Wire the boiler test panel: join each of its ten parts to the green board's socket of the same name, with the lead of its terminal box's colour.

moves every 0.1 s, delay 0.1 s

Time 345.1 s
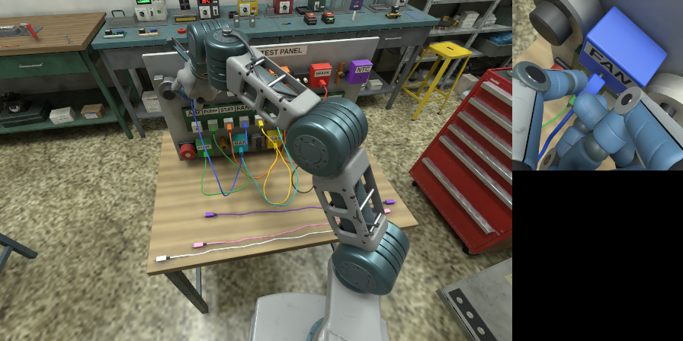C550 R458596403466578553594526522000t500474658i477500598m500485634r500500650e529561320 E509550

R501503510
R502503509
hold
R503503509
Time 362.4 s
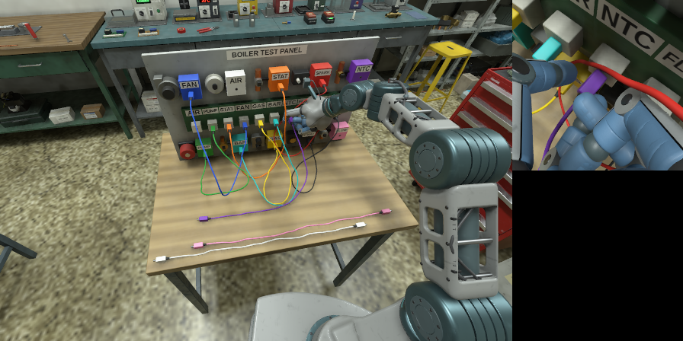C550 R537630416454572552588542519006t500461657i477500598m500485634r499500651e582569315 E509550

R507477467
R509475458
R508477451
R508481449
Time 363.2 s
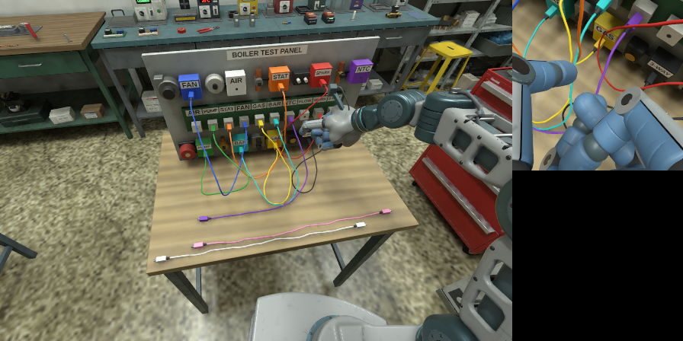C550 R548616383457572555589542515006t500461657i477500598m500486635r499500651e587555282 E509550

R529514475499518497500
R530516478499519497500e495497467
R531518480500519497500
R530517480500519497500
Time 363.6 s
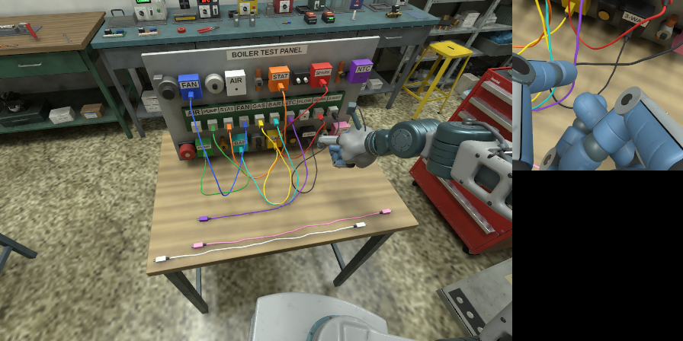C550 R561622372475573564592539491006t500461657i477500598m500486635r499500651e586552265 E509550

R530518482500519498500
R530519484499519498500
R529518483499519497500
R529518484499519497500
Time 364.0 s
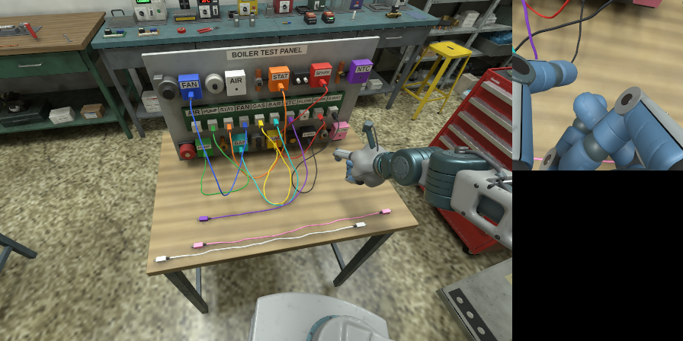C550 R574630365495574568587536466006t500461657i477500598m500486635r499500651e585551257 E509550

R529519484499519497500
R530520484499519497500
R529520484499519498500
R528521485498519498500
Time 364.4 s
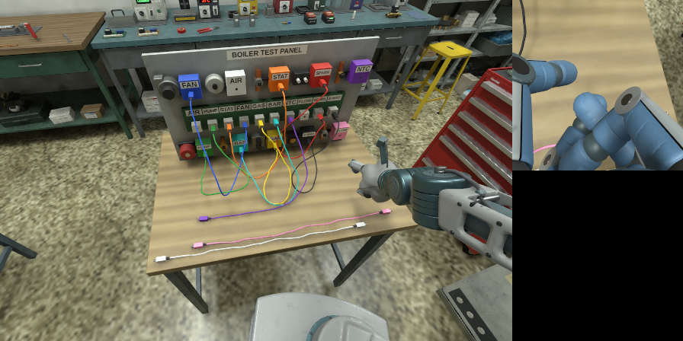C550 R587638358516574565575533443006t500461657i477500598m500486635r499500651e583551256 E509550

R527522486498519498500
R527523486498520498500
R526524487498520498500
R524526488498519498500
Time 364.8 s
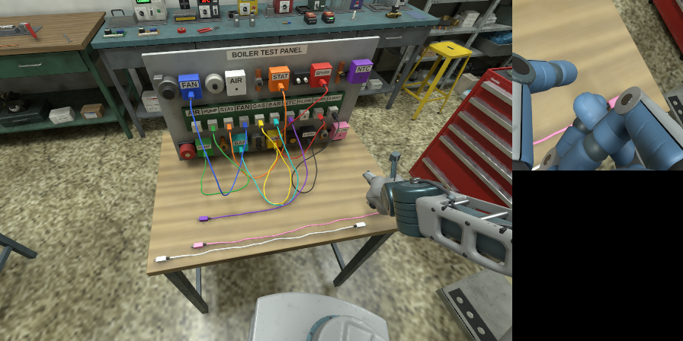C550 R599647352535575556557530423006t500461657i477500598m500486635r499500651e581553261 E509550

R521529491498518498500
R519530493498518498500
R515529495498514498500
R511524498499509499500
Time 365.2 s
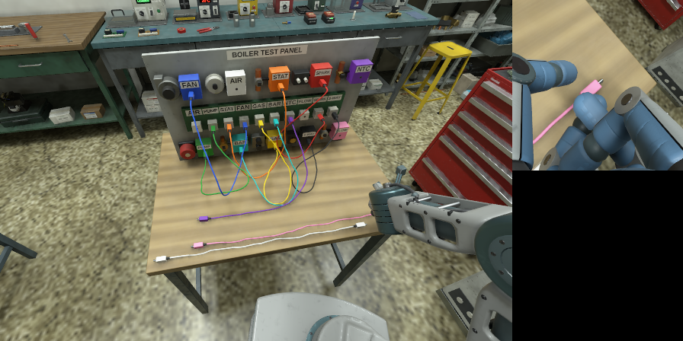C550 R608658348549575544538527412006t500461657i477500598m500486635r499500651e577558272 E509550

R506514499
hold
hold
hold
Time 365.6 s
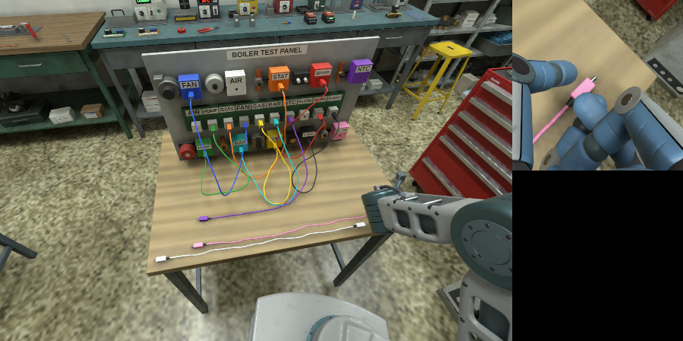C550 R611665347553575539531526408006t500461657i477500598m500486635r499500651e576562279 E509550

hold
R500508501500501500500
R499515501500502500500
R499519501
R500517500
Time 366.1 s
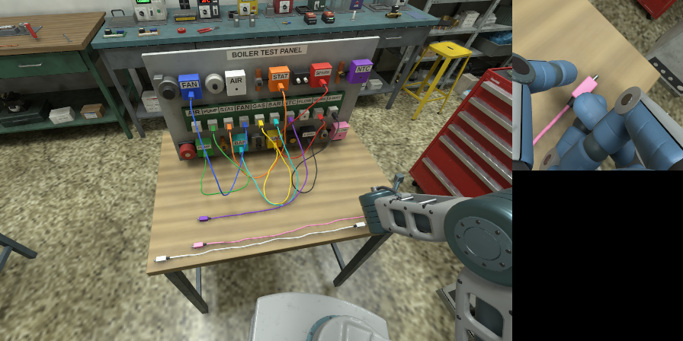C550 R611668348553575538530526408006t500461657i477500598m500486635r499500651e575563281 E509550

R500511499
hold
Rr503500498
hold
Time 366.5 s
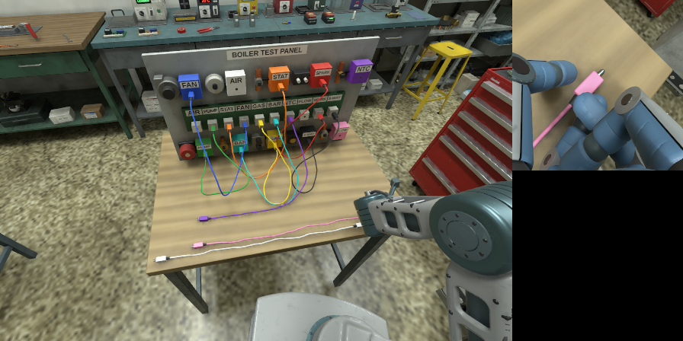C550 R611672348553575538530526408006t500461657i477500598m500486635r499500651e574566284 E509550

hold
Rt500513503
Rt500516501
Rt500525494
Rt500530486
Rt500532482
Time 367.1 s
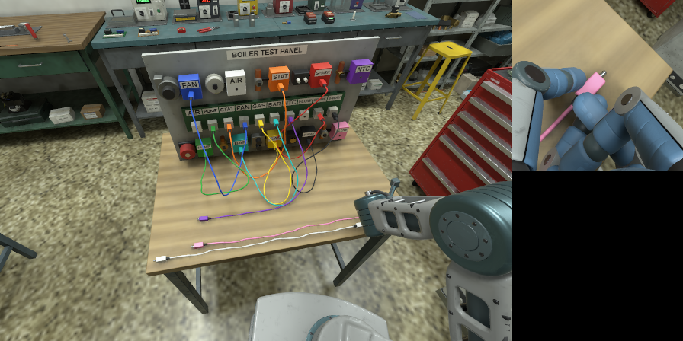C550 R610672348553575538530526408000t500472659i477500598m500486635r499500651e574566284 E509550

Rt500532482r506500496
Rr508500493
Rt500531482r511500491
Rr513500490
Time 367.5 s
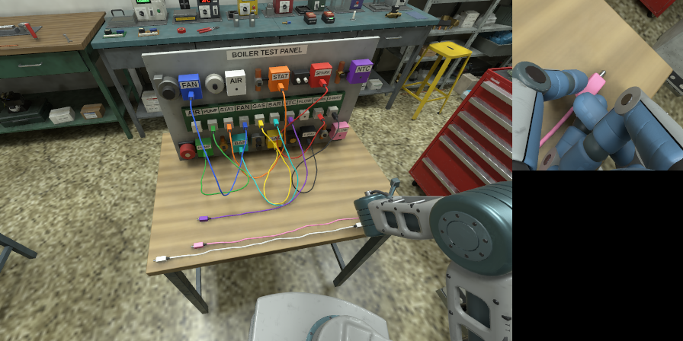C550 R610672348553575538530526408000t500474658i477500598m500486635r499500651e574566284 E509550

Rr515500488
Rr516500487
hold
hold
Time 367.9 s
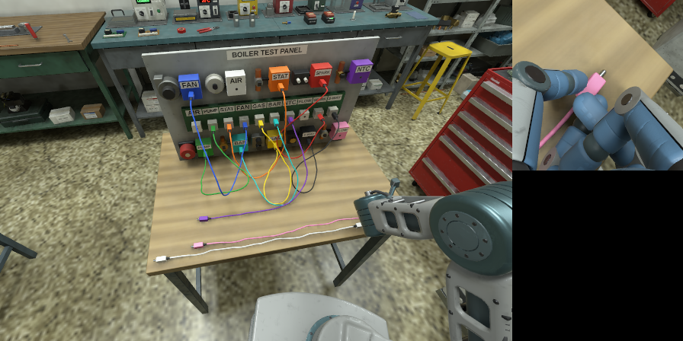C550 R610672348553575538530526408000t500474658i477500598m500485634r500500650e574566284 E509550

R498489501
R494477503499499500500
R490467506500493500500
R486464508500486500500
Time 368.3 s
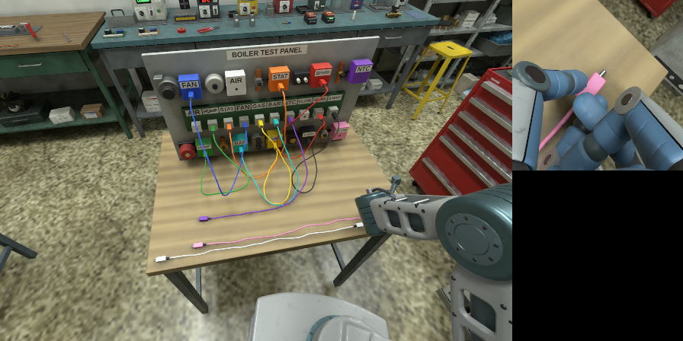C550 R609668348553576538530526408000t500474658i477500598m500485634r500500650e575563281 E509550

R483465510500482500500
R481467511500481500500
R479469514500481500500
R478471515499481501500
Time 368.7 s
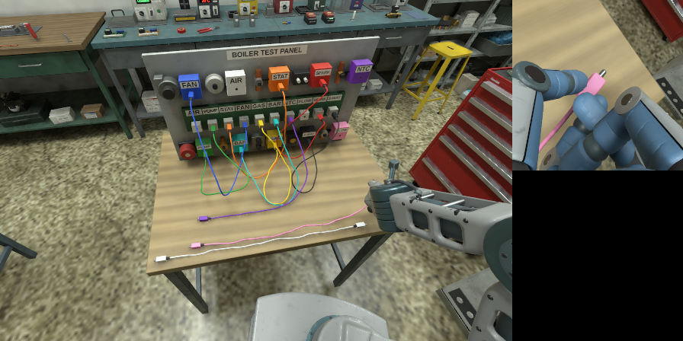C550 R602653352543575550551526418000t500474658i477500598m500485634r500500650e578556270 E509550

R476473517499480501500
R475475520500480500500
R474477521500481500500
R473479523500481501500
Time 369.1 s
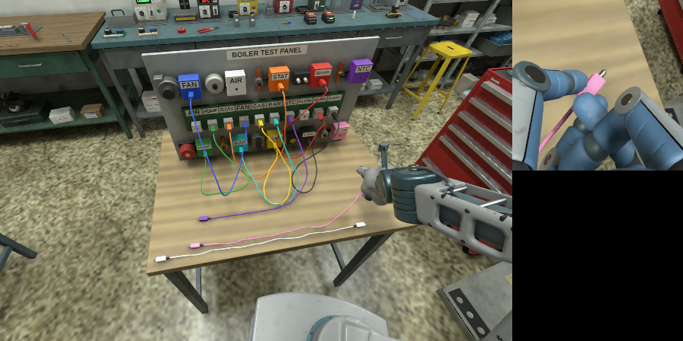C550 R592642359527576559572525435000t500474658i477500598m500485634r500500650e582552263 E509550

R474481524500481501500
R474483525500480501500
R473485527500480501500
R473487529500481501500
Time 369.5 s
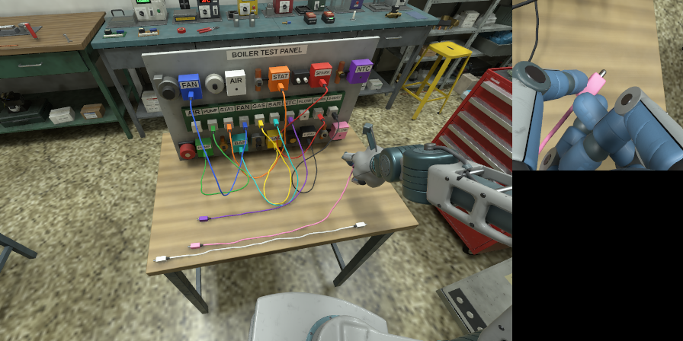C550 R580634370509577564587525458000t500474658i477500598m500485634r500500650e584551265 E509550

R474489531500481500500
R475491533500480500500
R476493534500480501500
R477495535500481501500
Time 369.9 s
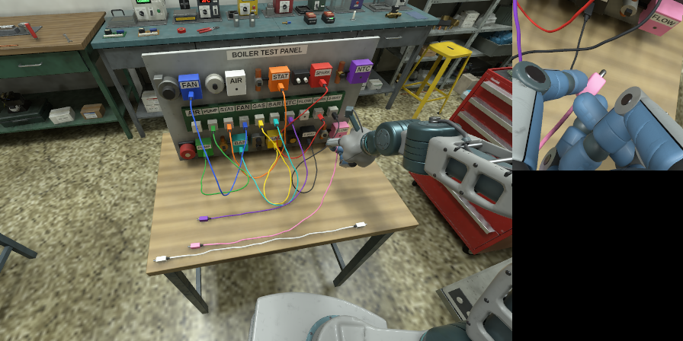C550 R568629383491577563595525484000t500474658i477500598m500485634r500500650e585553275 E509550

R478497536500481501500e502515540
R479499538500481500500e502518544
R481501541500484500500e501519548
R481503543500488501500e499520548
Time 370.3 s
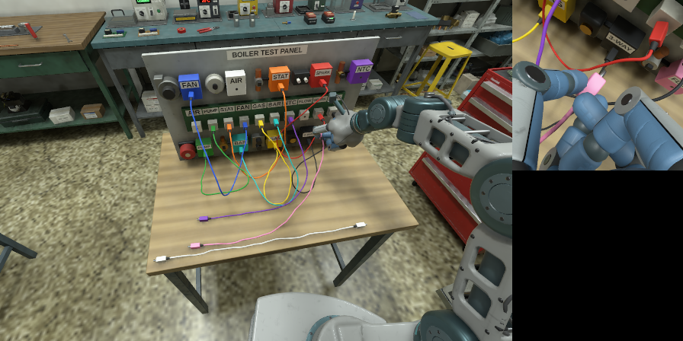C550 R558627398473577557596525511000t500474658i477500598m500485634r500500650e586558292 E509550

R485504538500493501500
R491504529
R496502516
hold
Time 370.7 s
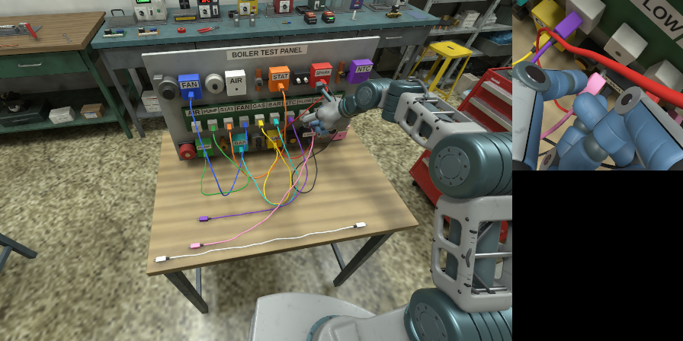C550 R552629413466578553594526522000t500474658i477500598m500485634r500500650e585566309 E509550

hold
R500500499501500500500
hold
hold
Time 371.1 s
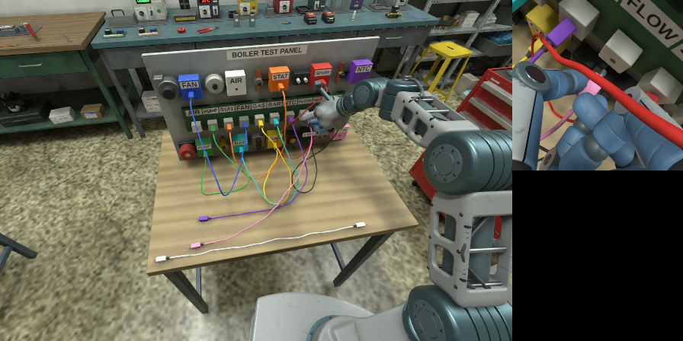C550 R551629415466577554594526522000t500474658i477500598m500485634r500500650e585566310 E509550

hold
R499500506
R498500512
R498500514499500500500
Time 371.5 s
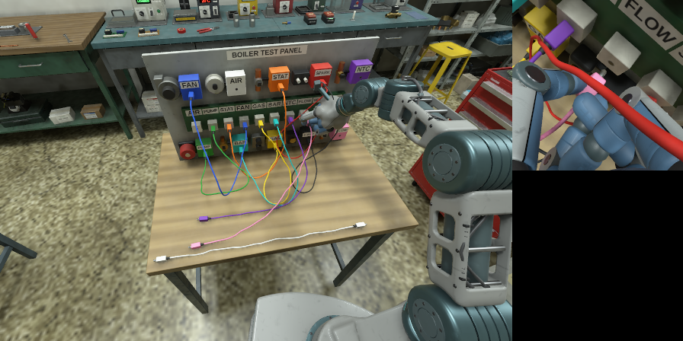C550 R551629416466577554594526522000t500474658i477500598m500485634r500500650e584566311 E509550

R499500511
R500499506
hold
hold
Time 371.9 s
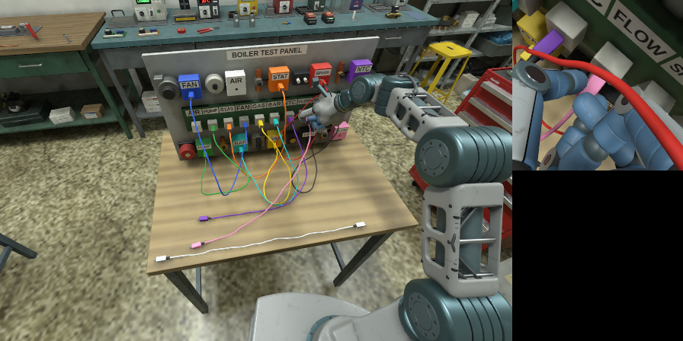C550 R551629419466578553594526522000t500474658i477500598m500485634r500500650e584568315 E509550

hold
hold
R499500506
R499500508
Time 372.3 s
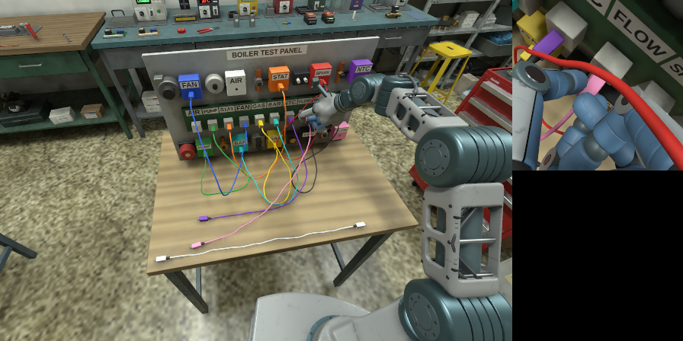C550 R551629419466577553594526522000t500474658i477500598m500485634r500500650e584568315 E509550

R500500508
R500501507500501500500
hold
R500500506
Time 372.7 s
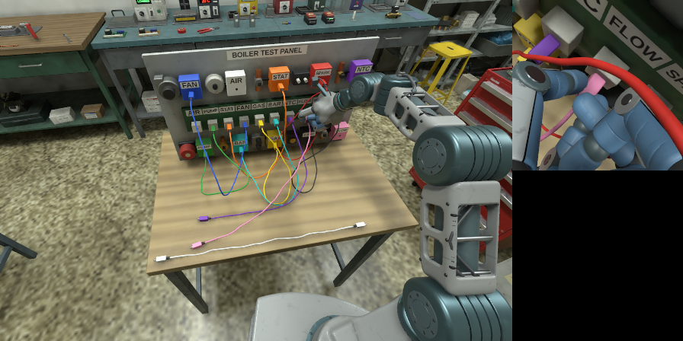C550 R551629421466577554594526522000t500474658i477500598m500485634r500500649e584568317 E509550

hold
R500500507
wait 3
R500500502
R500500498
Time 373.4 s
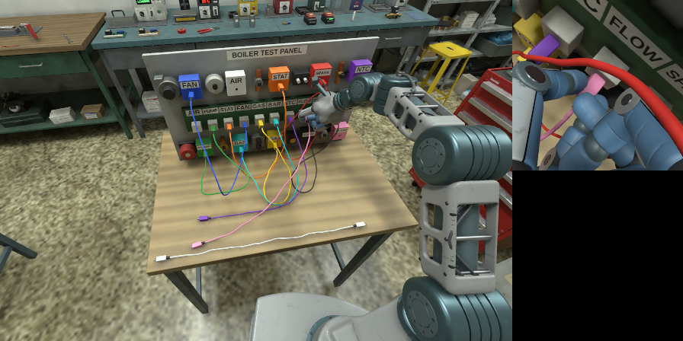C550 R550629421466577553594526522000t500474658i477500598m500485634r500500649e583569317 E509550

R500500497
hold
hold
Rt500512493r502500499
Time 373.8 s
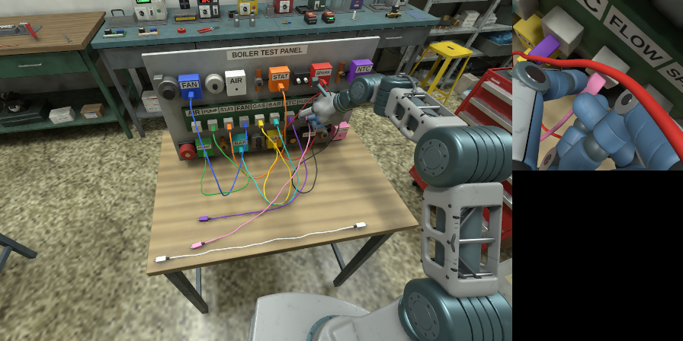C550 R551629420466577554594526522000t500474658i477500598m500485633r501500649e584568315 E509550

Rt500484498r504500498
Rt500488496r505500497
Rt500487496r504500497
Rt500490500r503500497
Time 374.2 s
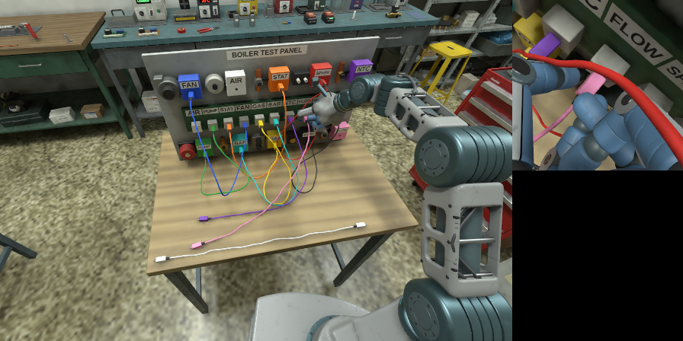C550 R551629420466577554594526521002t500464656i477500598m500485634r499500651e583568315 E509550

Rt500497503r503500498
Rt500501504
Rt500504502
hold
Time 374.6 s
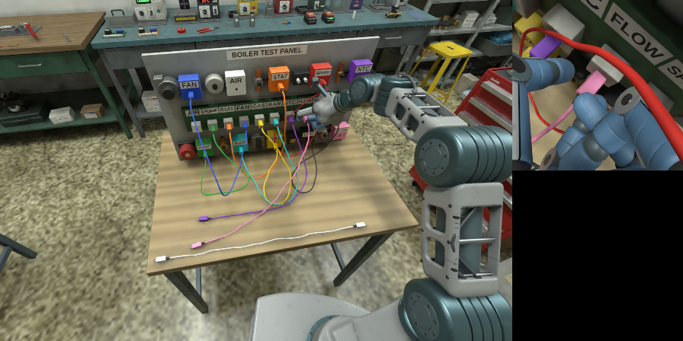C550 R551629420466577554594526521008t500459657i477500598m500485634r499500651e583568315 E509550

Rt500502500
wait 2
R501493491
R503486480
R505480465
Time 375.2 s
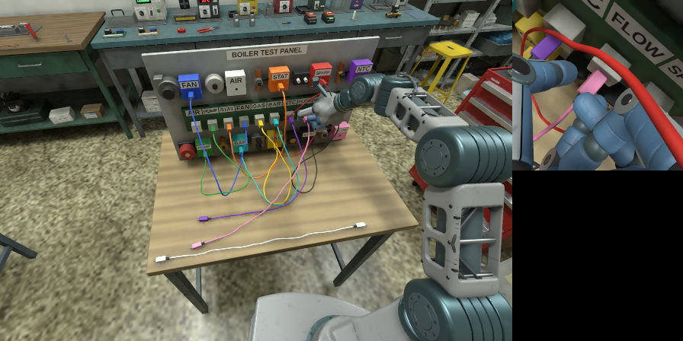C550 R551629418466577554594526521006t500461657i477500598m500486635r499500651e584567313 E509550

R507480454
R505483448
R500489447499499500500
R488497454499496500500
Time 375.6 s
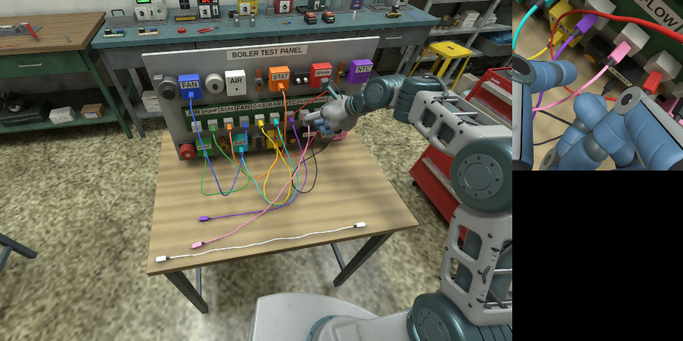C550 R553621401466577554594526522006t500461657i477500598m500486635r499500651e586559296 E509550

R476503462499491500500
R469507469499486500500
R468508473500482500500e498502494
R469509475500481500500
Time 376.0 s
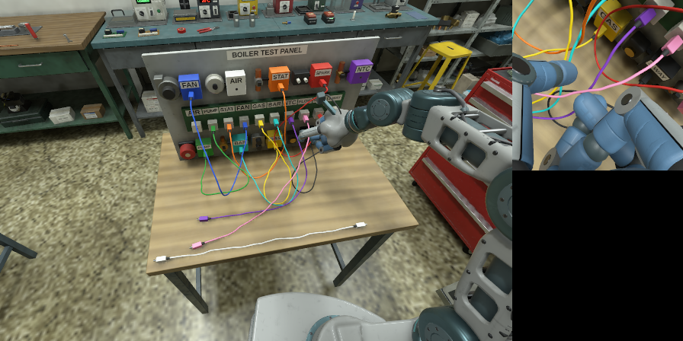C550 R544621384460577550591526532006t500461657i477500598m500486635r499500651e586554284 E509550

R468510475500481500500
R467510476500480501500
R467511477500480501500
R467510477500480500500
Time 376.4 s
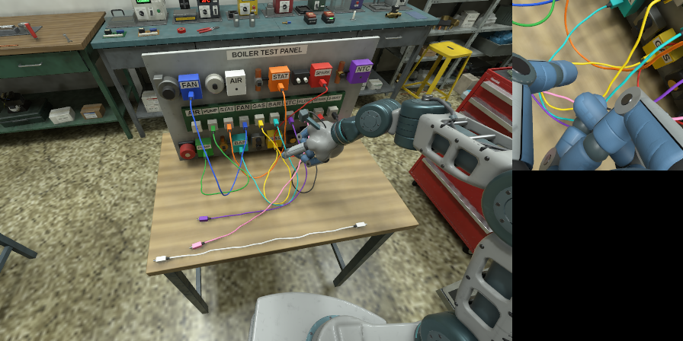C550 R530625373448577537578525557006t500461657i477500598m500486635r499500651e584555284 E509550

R466510477500481500500
R466511477500481500500
R466512478500481501500
R465512478500480501500
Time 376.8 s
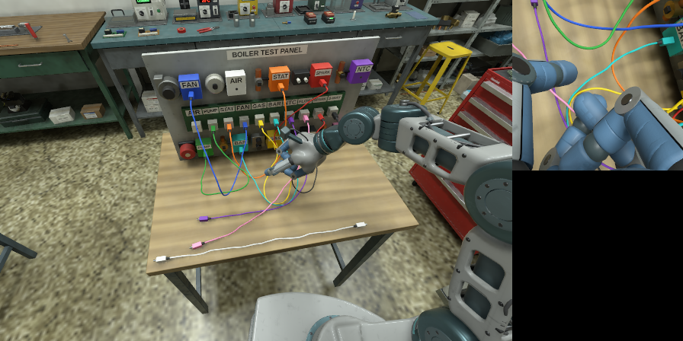C550 R516629363440577522560525576006t500461657i477500598m500486635r499500651e582556289 E509550

R465513478500480500500
R466513478500481500500e485511519
R466514478500481501500
R465515478500481501500
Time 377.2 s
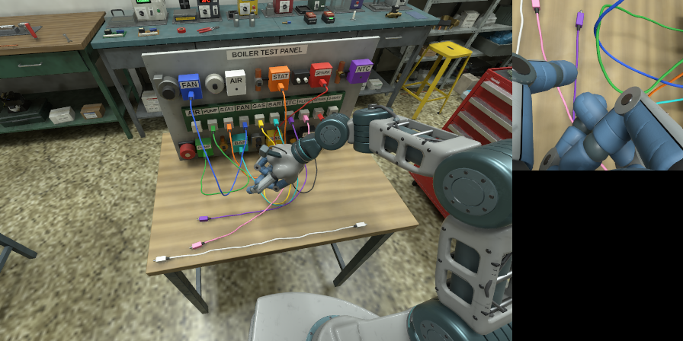C550 R501634353436577504536525590006t500461657i477500598m500486635r499500651e576559296 E509550

R464515479500481500500
R465516480500481500500
R466518479500480501500
R466519480500481501500
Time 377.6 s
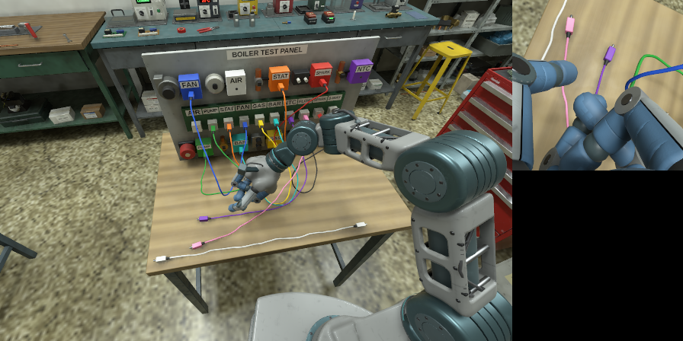C550 R486641343437576486509525596006t500461657i477500598m500486635r499500651e567564305 E509550

R466521481499481500500
R466522481500481500500e467522525
R467525483500481501500e466524525
R468527484500481501500e464528524
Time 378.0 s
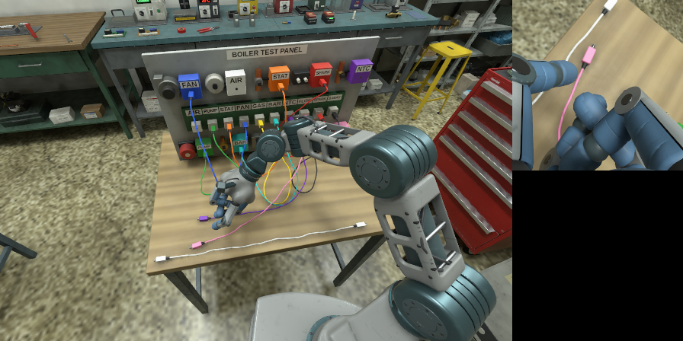C550 R472649334443576469481525595006t500461657i477500598m500486635r499500651e555571316 E509550

R470528487500482501500e465527524
R475527490500487500500
R480523494500493500500
R489513497
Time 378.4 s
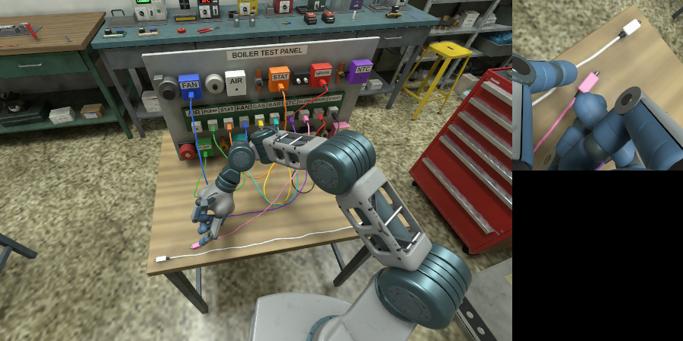C550 R461660329452576456460525588006t500461657i477500598m500486635r499500651e540582325 E509550

R497504499500499501500
hold
hold
hold
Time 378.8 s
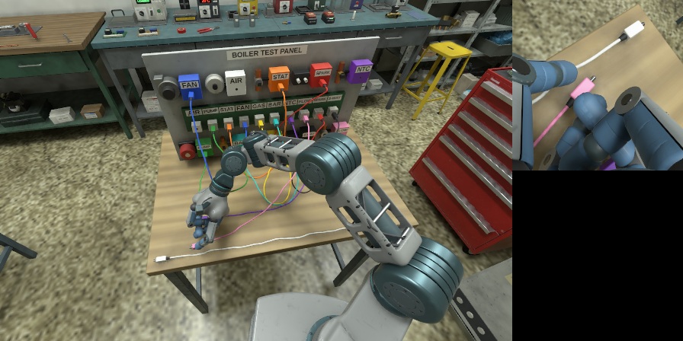C550 R457665327453575454456525586006t500461657i477500598m500486635r499500651e537585327 E509550

R500500500
hold
R500506500
R500514499500499500500
R501518499
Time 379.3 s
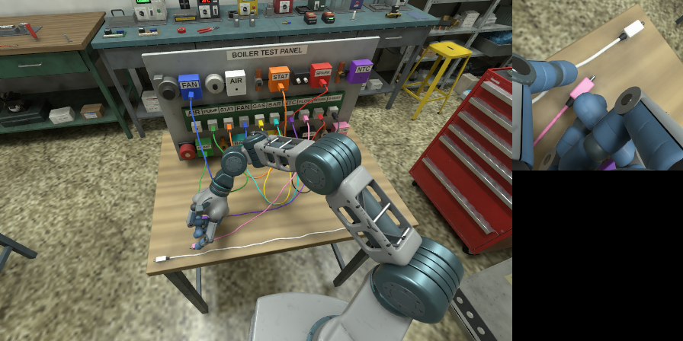C550 R457666328453575454456525586006t500461657i477500598m500486635r499500651e537585327 E509550

R501518500
R501512500
R500505500
hold
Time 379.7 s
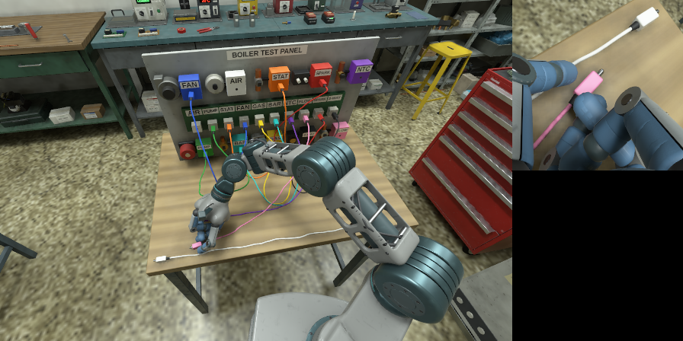C550 R457672327454575453455525586006t500461657i477500598m500486635r499500651e536589328 E509550

hold
R500501500t500517501
Rt500515502
Rt500524494
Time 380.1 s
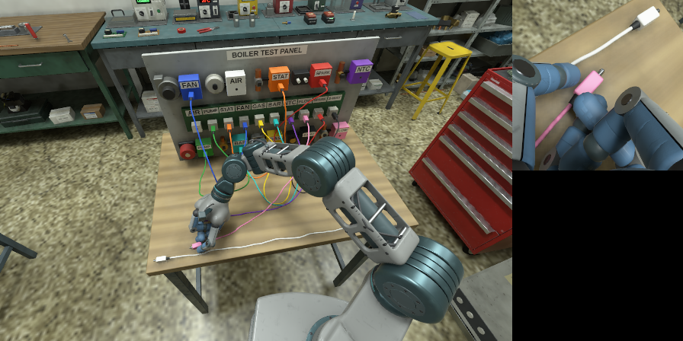C550 R457672327454575453455525586000t500469659i477500598m500486635r499500651e536589328 E509550

Rt500530485
Rt500532482r504500497
Rr507500495
Rr509500493
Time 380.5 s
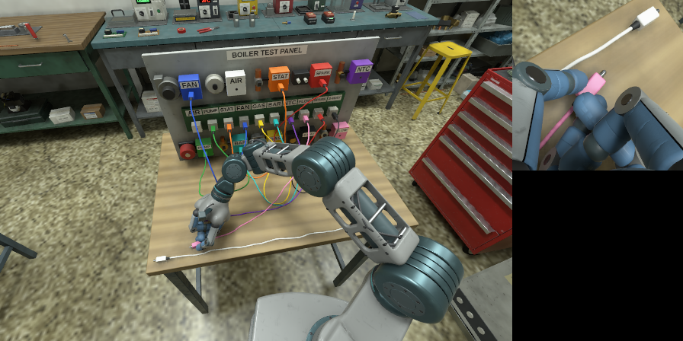C550 R457672327454575453455525586000t500474659i477500598m500486635r499500651e536589328 E509550

Rr512500490
Rr513500489
Rr515500488
Rr516500487
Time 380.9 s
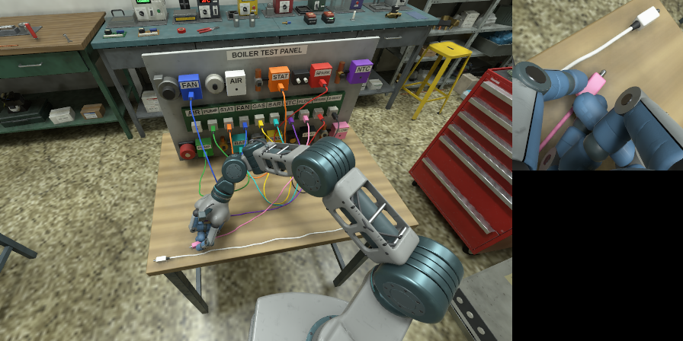C550 R457672327454575453455525586000t500474658i477500598m500486634r499500650e536589328 E509550

hold
hold
R504489502
R511476505500501500500
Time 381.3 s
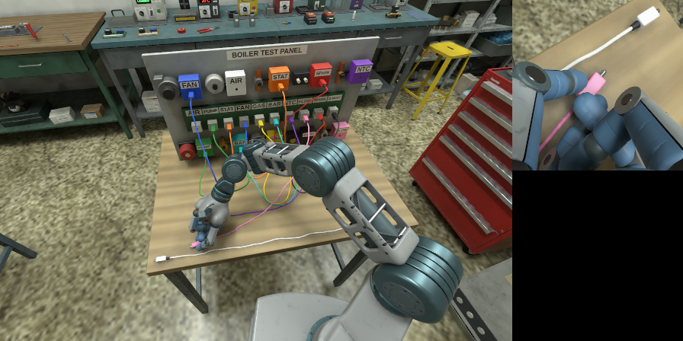C550 R458672327454575453455526585000t500474658i477500598m500485634r500500650e536589328 E509550

R522464509500507500500e526477489
R532460513500513499500e538473480
R540462515500516499500
R543466517500517500500
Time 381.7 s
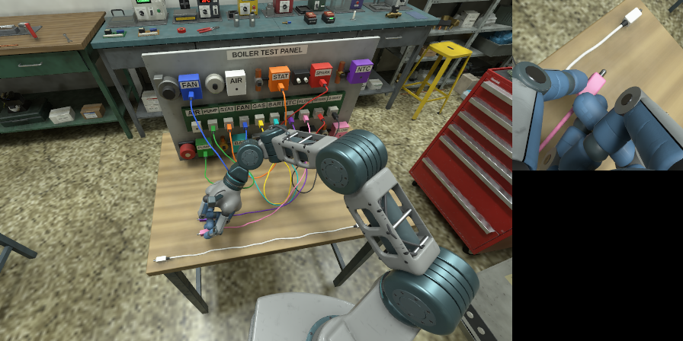C550 R468657332448576460466525591000t500474658i477500598m500485634r500500650e545580324 E509550

R546472518500517500500
R549475518500518500500
R550479519500518500500
R551482519500517499500
